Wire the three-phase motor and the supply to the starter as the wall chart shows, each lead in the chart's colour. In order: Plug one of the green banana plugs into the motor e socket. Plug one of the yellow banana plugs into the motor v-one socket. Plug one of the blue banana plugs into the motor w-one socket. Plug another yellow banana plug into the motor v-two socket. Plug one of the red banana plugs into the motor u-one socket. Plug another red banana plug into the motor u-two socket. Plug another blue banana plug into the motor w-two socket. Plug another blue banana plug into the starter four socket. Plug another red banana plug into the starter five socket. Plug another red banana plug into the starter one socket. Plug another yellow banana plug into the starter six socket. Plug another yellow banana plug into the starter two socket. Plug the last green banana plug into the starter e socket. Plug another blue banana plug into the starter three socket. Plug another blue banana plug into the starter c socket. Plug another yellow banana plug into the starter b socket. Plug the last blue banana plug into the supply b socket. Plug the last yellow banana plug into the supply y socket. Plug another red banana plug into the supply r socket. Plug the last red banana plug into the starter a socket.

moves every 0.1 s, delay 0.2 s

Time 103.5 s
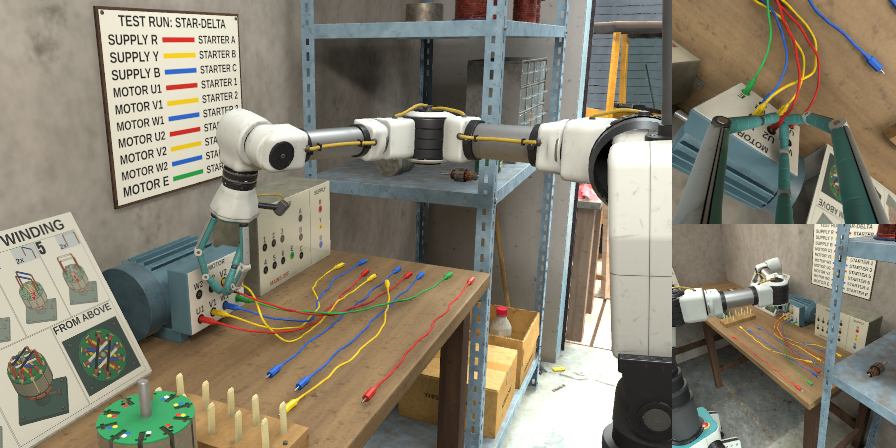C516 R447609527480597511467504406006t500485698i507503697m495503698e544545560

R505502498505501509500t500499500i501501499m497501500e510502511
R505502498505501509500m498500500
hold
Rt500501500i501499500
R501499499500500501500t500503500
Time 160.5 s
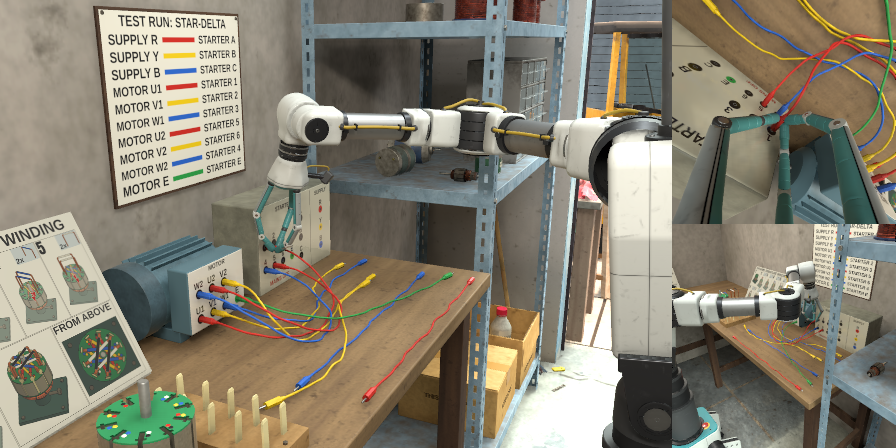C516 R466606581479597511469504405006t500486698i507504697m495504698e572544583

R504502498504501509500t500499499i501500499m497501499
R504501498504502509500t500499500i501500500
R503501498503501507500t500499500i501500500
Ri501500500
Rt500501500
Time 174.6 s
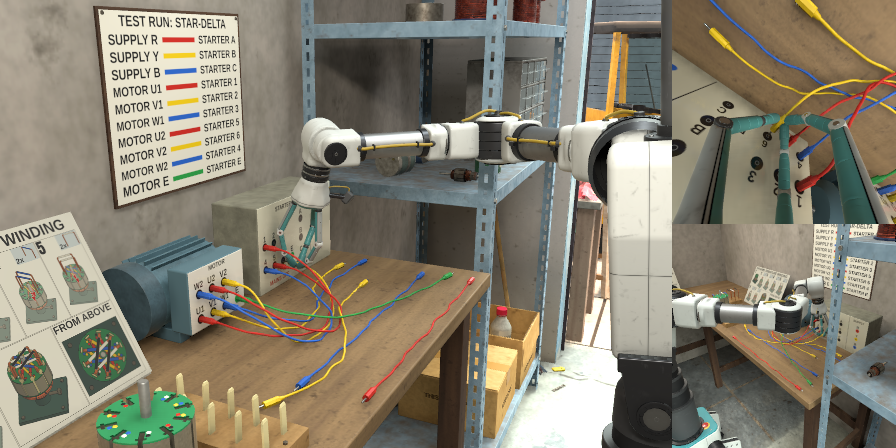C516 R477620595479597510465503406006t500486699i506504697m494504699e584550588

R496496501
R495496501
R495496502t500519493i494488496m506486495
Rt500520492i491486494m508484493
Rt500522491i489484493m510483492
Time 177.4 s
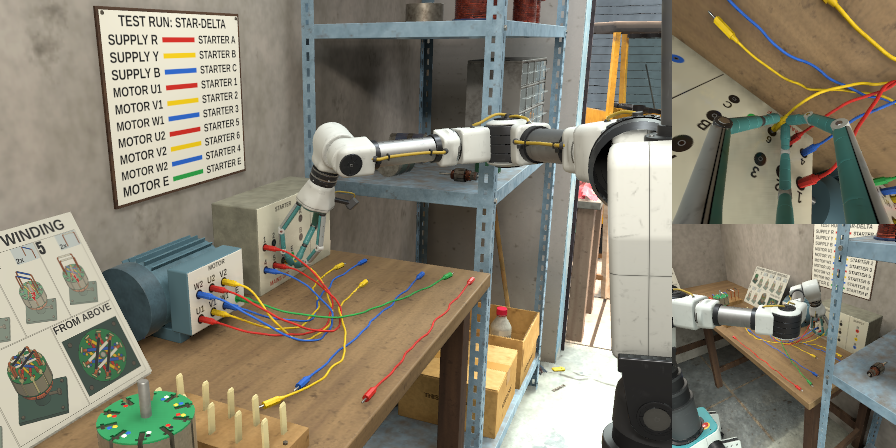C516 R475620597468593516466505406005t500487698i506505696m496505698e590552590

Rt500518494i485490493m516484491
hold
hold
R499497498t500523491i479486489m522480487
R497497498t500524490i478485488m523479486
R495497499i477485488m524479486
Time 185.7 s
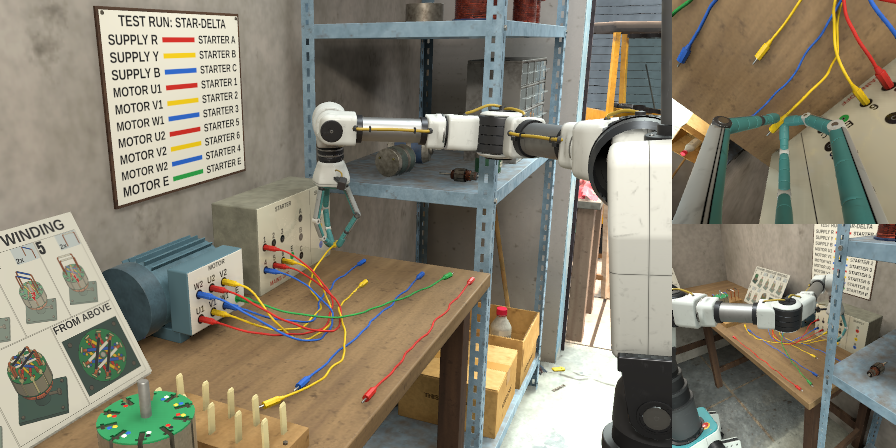C516 R496614616500600509401499517004t500486698i504504698m495504697e586548588

R494482470502467502500
R494483470502467503500i486485491m513485492
R493485471502467502500
R492488471503468502500
R491490471504468502500i487485492
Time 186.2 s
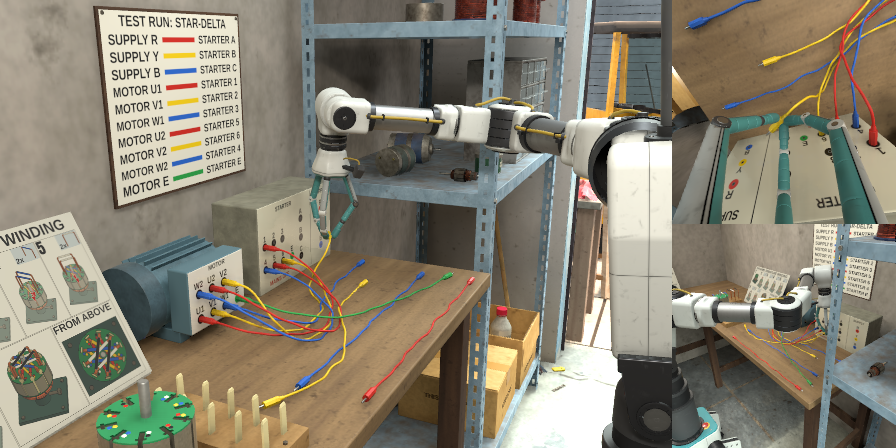C516 R493606604492599510405495468004t500485698i505503697m495503697e590544590

R491492472505468502500e502497500
R490493473505467502500t500520493m512486493
R488495474505467502500
R485499475506468501500
R482502478506470501500
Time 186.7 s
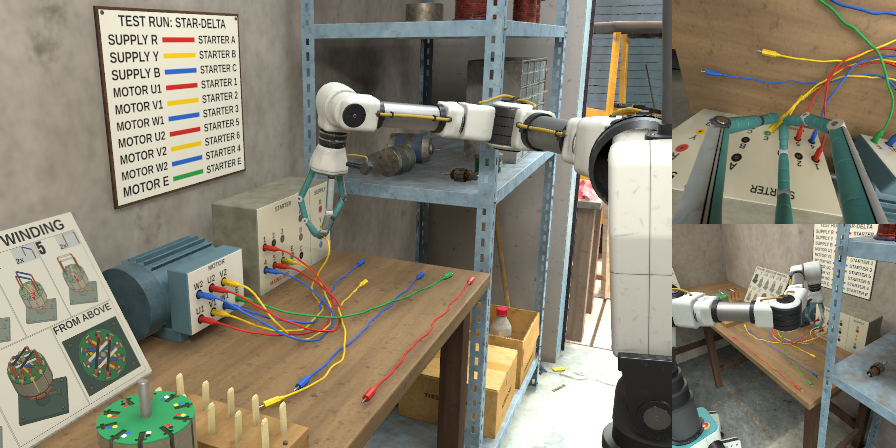C516 R489602592484598511432497427005t500485698i505503697m495503697e591543590

R480504483506474500500i488485493m511486493
R479507489504480500500
R479509495503488500500
R480510500
R485507502501498500500
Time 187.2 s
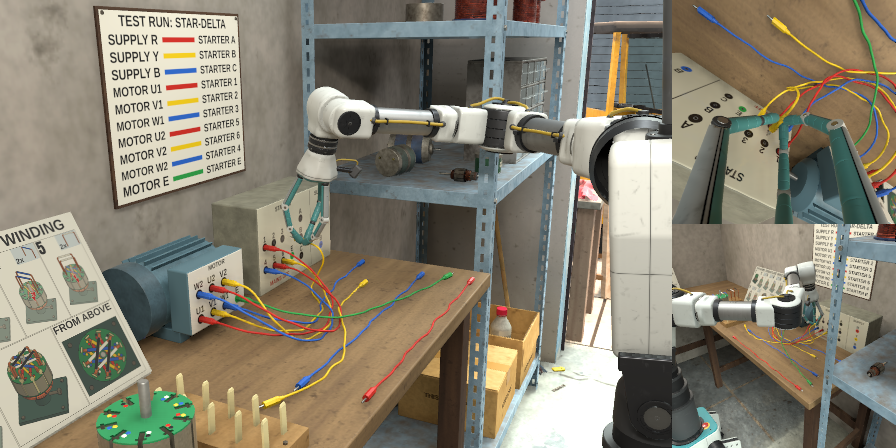C516 R480604585479597511465503406005t500485698i505503697m495503697e587544589

Ri489484493m510485494
hold
R500499499
hold
hold
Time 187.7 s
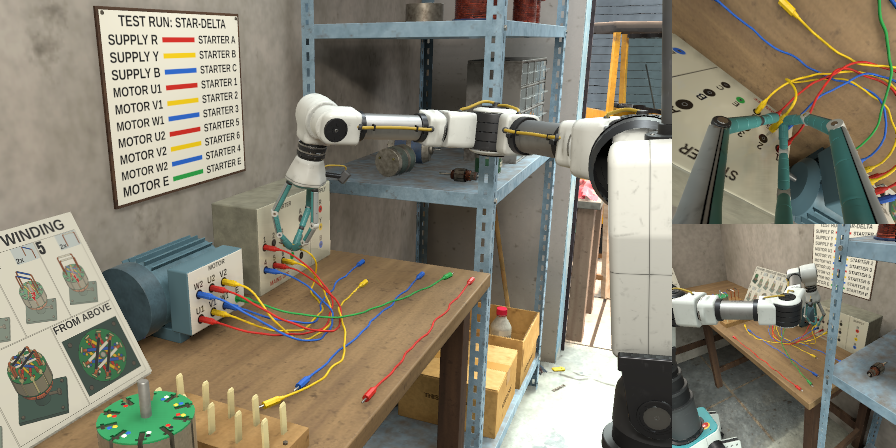C516 R475607586479597511468504405005t500485698i505502698m495502697e582546587

R497500501
R493501503500499500500
R492501503m509485494
R493500502e494498498
R495498501
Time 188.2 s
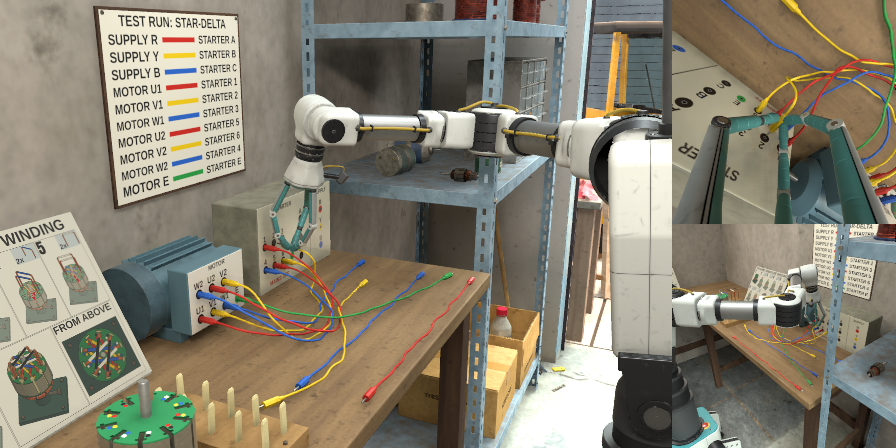C516 R474608587479597511468504405005t500485698i505502698m495502697e581546587

R496496502
R496496501i490484493m508485494
R496494501
R495494501
R494495502
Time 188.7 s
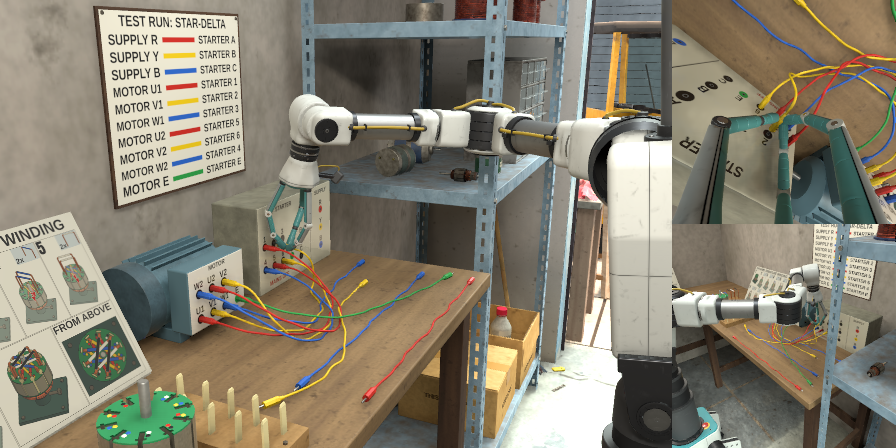C516 R471607588479597511469504405005t500485698i505502698m495502697e578545586

R495496501500500501500
hold
R498497500
hold
hold
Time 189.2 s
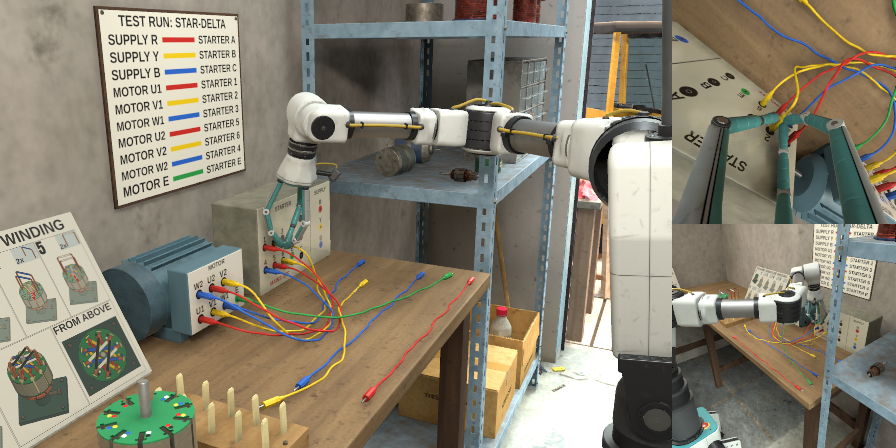C516 R470606588479597510469504405005t500485699i506502698m495502697e577545585

R499498499t500514496i493490496m505491497
R500498499t500503499i498498499m501498499
R501499499502501504500t500499500i501500500m499500500
R503500499503501507500t500499500i501500500m498501500
R504501499505501509500t500499500i501500500
R505502499505501509500t500499500i501500500m497501500
R503502499503501507500
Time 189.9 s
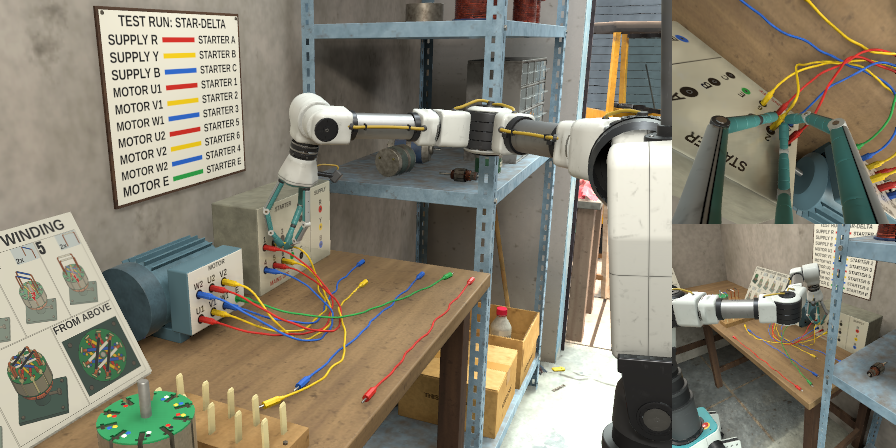C516 R470607588476596512468504405009t500482699i508503698m494503697e579545586

Ri502500500
Rt500501499i501500499
Rt500502500i502502501m496502502
Rt500503501i503502502
hold
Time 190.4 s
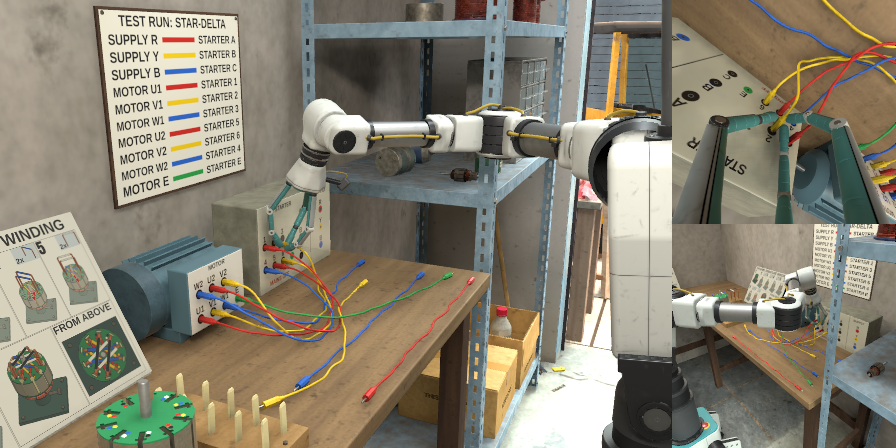C516 R470607589468593516466505406012t500482699i509505698m492505697e585547588

R501498498t500504500i501501500
Rt500506500
Rt500501500
Rt500509496i487492495m513492495
Rt500518492i475485488m525485488
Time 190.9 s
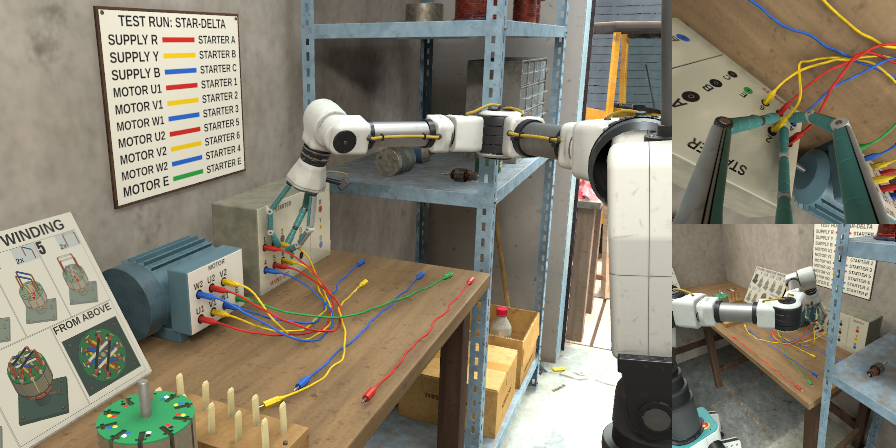C516 R471607589468593516466504406015t500486700i512507699m488507700e585547588

Rt500527488i467480482m533480482
Ri471482484m528481484
Rt500519493i480487491m518486491
Rt500517493i482488491m516486491
hold
hold
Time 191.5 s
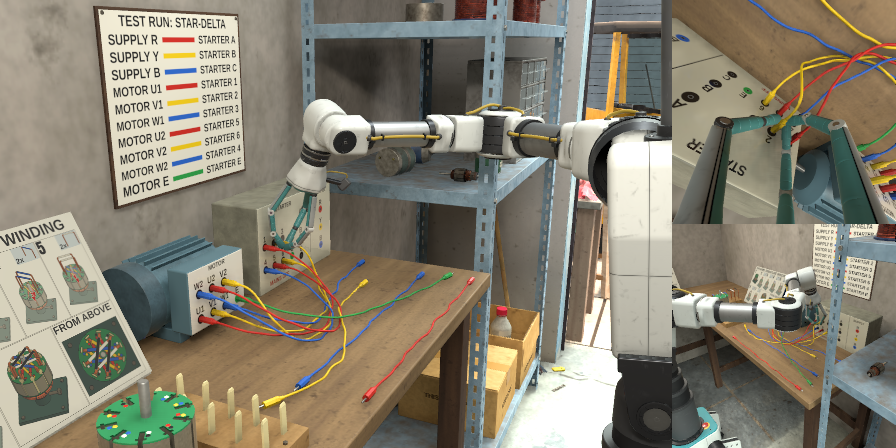C516 R471607589468593516466504406004t500488698i505504697m496507697e585547588

R499498500t500523491i475484487m522483488
R498499500t500524490i474483486m524482486
R496499501t500526489i471482484m526481485
R495498502t500529487i467480481m529478482
R493498502t500533485i463478477m533476478
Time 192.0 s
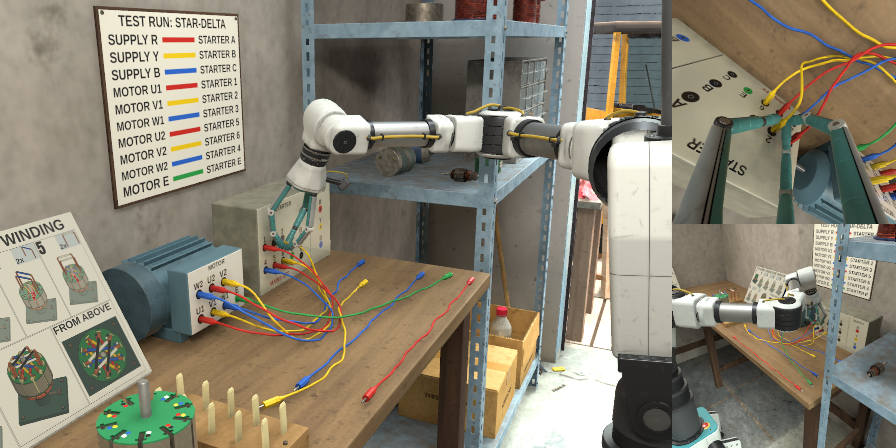C516 R471607589468593516466504406004t500488698i505504697m497506697e585547588

R492497502t500534484i461477476m534475477
R492497502
R491496502
hold
hold
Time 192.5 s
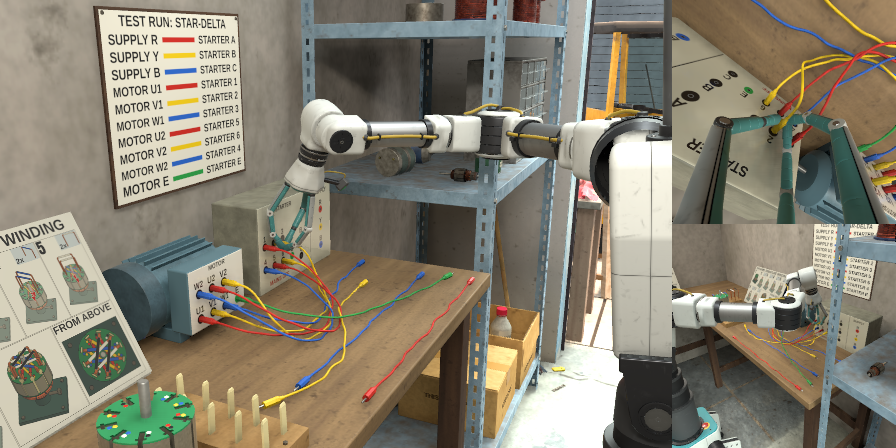C516 R470608590469594516466505406004t500489697i507504697m500507696e584547588

hold
hold
R497496498t500529487i464480478m526479481
R499496497501499501500t500515495i481490491m510488493
R499496497t500498501i501502500m490500502
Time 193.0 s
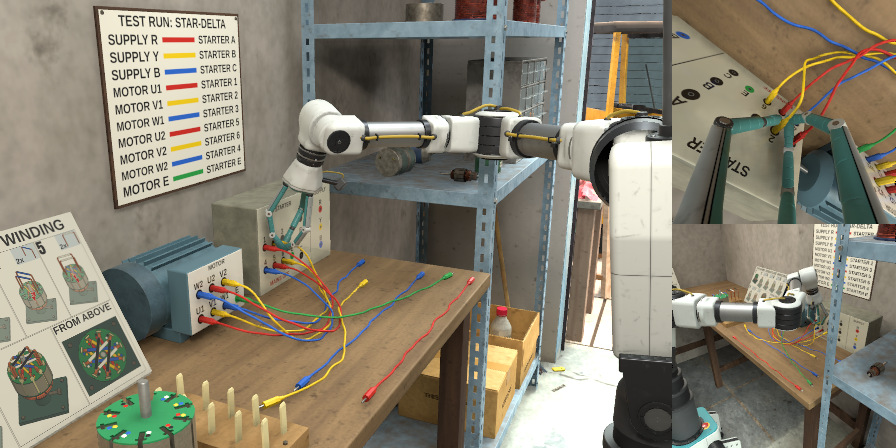C516 R469608590469594516466505406004t500490697i507503698m503507695e583547587

R499496497t500492502i509507502m483504504
Rt500491502i510507502m484503504
Rt500493501i509506501m487501502
Rt500498500i503502500m486501502
R501497499m485501502
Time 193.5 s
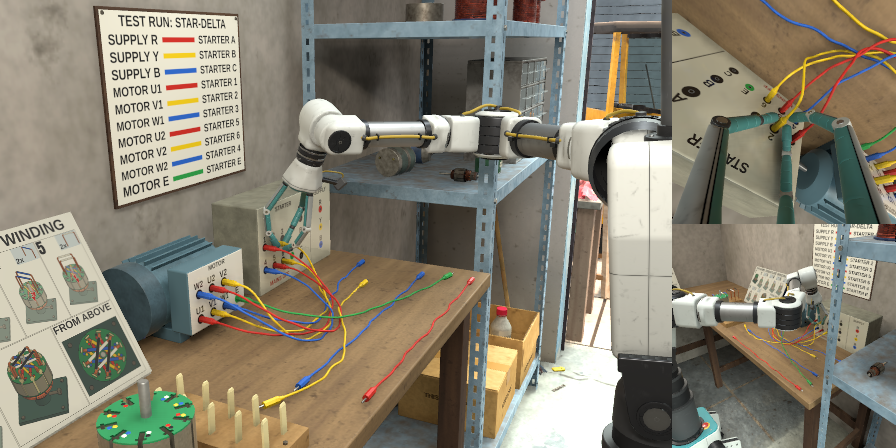C516 R469607590468593516467505406018t500482699i515508699m493509698e583547588

R506490497m484501503
R514481496500502500500m483501503
R527474496498507500500m485500502
R540472497495513499500m490500501e529487508
R551476500492520498500m503500499
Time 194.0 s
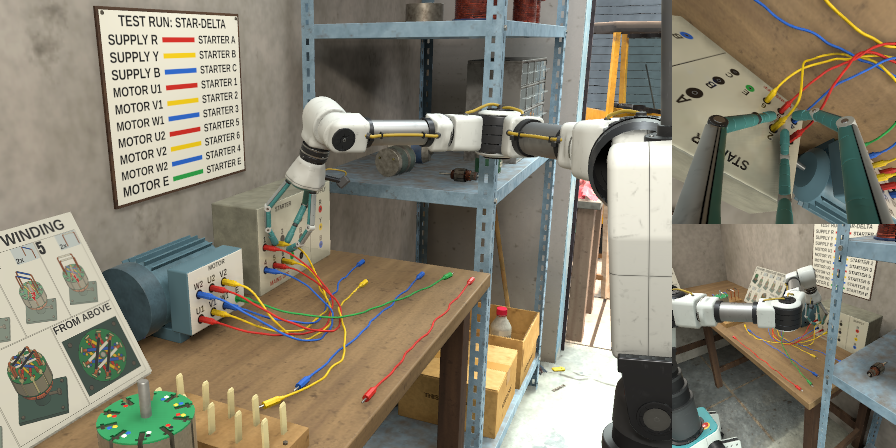C516 R471605589468593517467505406028t500480699i518510699m481510700e585547588

R556481503490526498500m508500499
R558488506490530497500m509500499
R557493507490532496500
R556496508490533496500
R556499509491533496500
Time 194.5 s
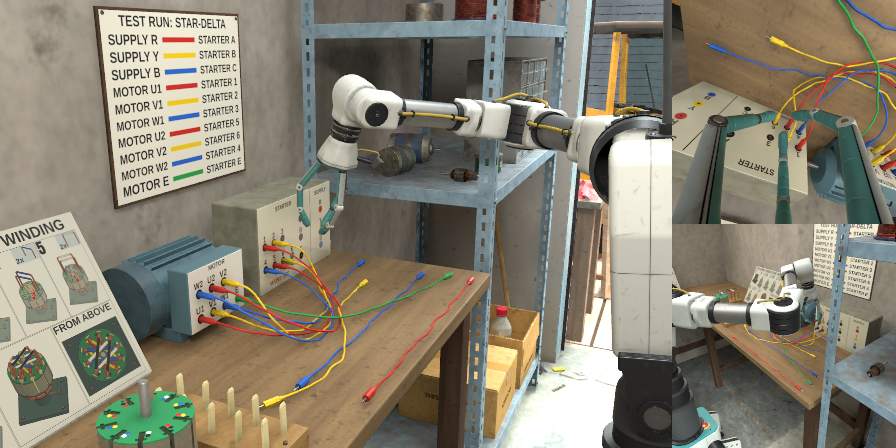C516 R492596590474595515440496420029t500480699i518510699m480510700e600543592

R555501510492533495500
R554504510492534495500
R553506510493534495500
R553507511494534495500
R553509511496534495500
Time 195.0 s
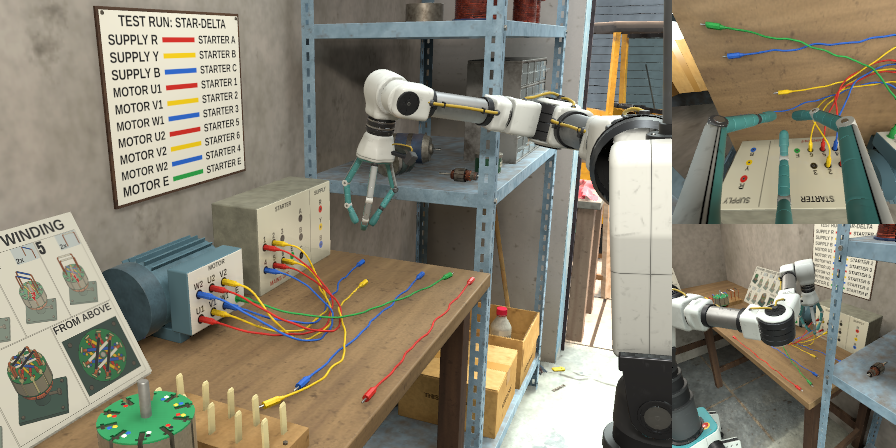C516 R516597595486598512409493459028t500480699i518510699m482510700e616543594

R553512511496534495500
R552516511497534495500
R551519511498534495500
R548523510499532496500
R543526509500529497500
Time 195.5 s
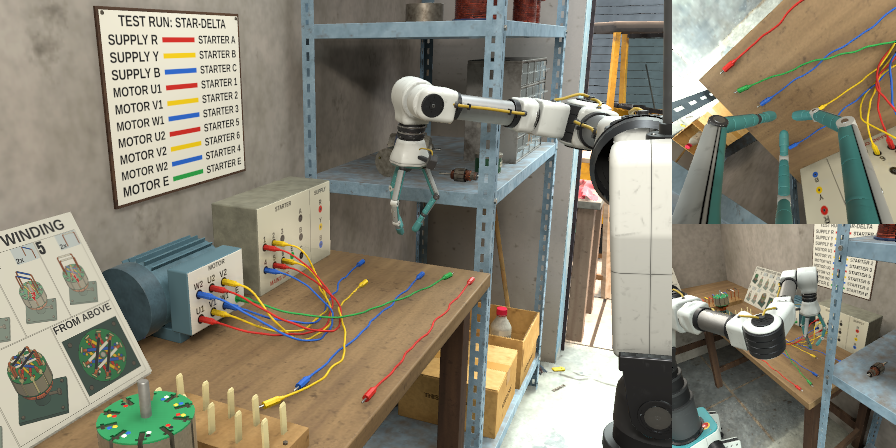C516 R540602600498600509400498509028t500480699i518510699m482510700e632543592

R535528507500522499500
R527529505500515499500
R518528503
R511526501
R505517500
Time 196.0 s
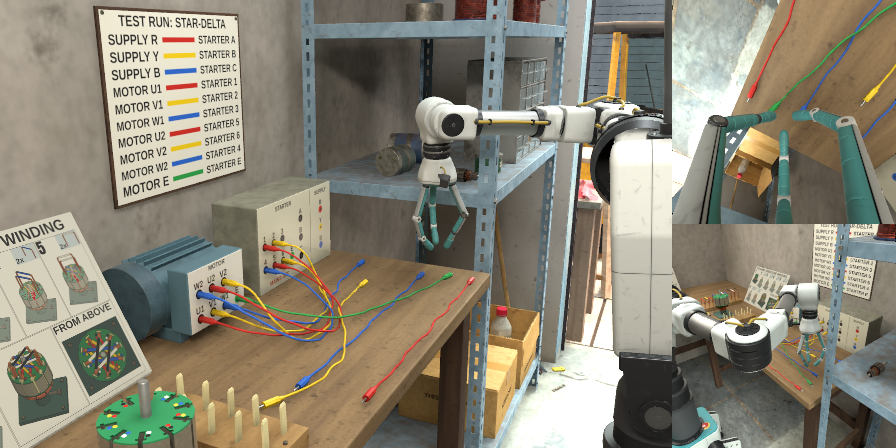C516 R558614605505600507412501547028t500480699i518510699m482510700e645544589

hold
hold
hold
hold
R501508498501502500500t500504500i496497500m505497500
R501518498501503501500
